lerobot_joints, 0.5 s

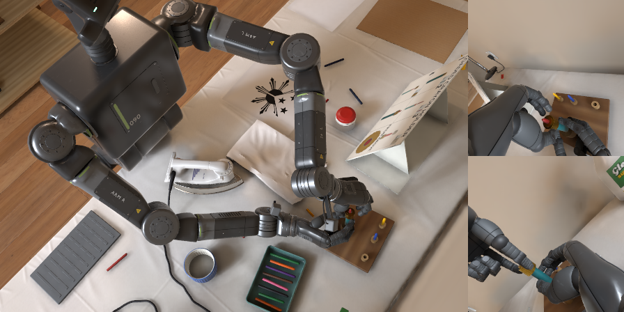R joints 46 -3 -81 44 95 33 48, 604 156 80, 41 91 0, 91 -41 0, 11, tips 16 33 124, 24 59 125, 7 59 125, -10 43 56, -22 42 51. L joints 89 19 -106 72 57 -84 112, 606 162 130, 1 -1 -100, -62 -78 1, 32, tips 15 -24 124, 24 -70 125, 6 -71 125, -10 -40 66, -22 -39 60. Torso joints 303. Base. Camera 794 -282 1270, -41 29 -86, 75 65 -14
{"right_j1.pos": 46.3, "right_j2.pos": -3.1, "right_j3.pos": -80.7, "right_j4.pos": 44.0, "right_j5.pos": 95.5, "right_j6.pos": 33.0, "right_j7.pos": 48.0, "right_grip.pos": 11, "right_thumb_x.pos": 15.8, "right_thumb_y.pos": 33.2, "right_thumb_z.pos": 123.8, "right_index_x.pos": 23.8, "right_index_y.pos": 58.6, "right_index_z.pos": 125.0, "right_middle_x.pos": 6.6, "right_middle_y.pos": 58.8, "right_middle_z.pos": 125.2, "right_ring_x.pos": -10.2, "right_ring_y.pos": 43.0, "right_ring_z.pos": 55.8, "right_little_x.pos": -22.0, "right_little_y.pos": 42.0, "right_little_z.pos": 50.5, "left_j1.pos": 89.1, "left_j2.pos": 18.8, "left_j3.pos": -105.8, "left_j4.pos": 71.8, "left_j5.pos": 56.9, "left_j6.pos": -84.4, "left_j7.pos": 111.8, "left_grip.pos": 33, "left_thumb_x.pos": 14.7, "left_thumb_y.pos": -23.7, "left_thumb_z.pos": 124.2, "left_index_x.pos": 24.0, "left_index_y.pos": -69.9, "left_index_z.pos": 125.1, "left_middle_x.pos": 6.4, "left_middle_y.pos": -70.5, "left_middle_z.pos": 125.4, "left_ring_x.pos": -9.8, "left_ring_y.pos": -40.3, "left_ring_z.pos": 66.0, "left_little_x.pos": -21.6, "left_little_y.pos": -38.9, "left_little_z.pos": 59.6, "t1.pos": 303.5, "forward.pos": 0.0, "left.pos": 0.0, "turn_left.pos": 0.0}

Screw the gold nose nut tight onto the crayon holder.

{"right_j1.pos": 46.3, "right_j2.pos": -3.1, "right_j3.pos": -80.6, "right_j4.pos": 44.2, "right_j5.pos": 95.6, "right_j6.pos": 33.0, "right_j7.pos": 47.7, "right_grip.pos": 0, "right_thumb_x.pos": 17.8, "right_thumb_y.pos": 52.2, "right_thumb_z.pos": 117.8, "right_index_x.pos": 22.0, "right_index_y.pos": 48.9, "right_index_z.pos": 121.5, "right_middle_x.pos": 6.0, "right_middle_y.pos": 50.5, "right_middle_z.pos": 121.8, "right_ring_x.pos": -10.6, "right_ring_y.pos": 42.5, "right_ring_z.pos": 55.6, "right_little_x.pos": -21.4, "right_little_y.pos": 41.6, "right_little_z.pos": 50.8, "left_j1.pos": 84.5, "left_j2.pos": 1.3, "left_j3.pos": -100.1, "left_j4.pos": 36.2, "left_j5.pos": 66.5, "left_j6.pos": -102.8, "left_j7.pos": 132.2, "left_grip.pos": 26, "left_thumb_x.pos": 14.7, "left_thumb_y.pos": -28.7, "left_thumb_z.pos": 124.2, "left_index_x.pos": 24.0, "left_index_y.pos": -65.9, "left_index_z.pos": 125.1, "left_middle_x.pos": 6.4, "left_middle_y.pos": -65.5, "left_middle_z.pos": 125.5, "left_ring_x.pos": -9.9, "left_ring_y.pos": -40.8, "left_ring_z.pos": 65.5, "left_little_x.pos": -21.0, "left_little_y.pos": -39.1, "left_little_z.pos": 58.8, "t1.pos": 303.2, "forward.pos": 0.2, "left.pos": -0.2, "turn_left.pos": 0.0}
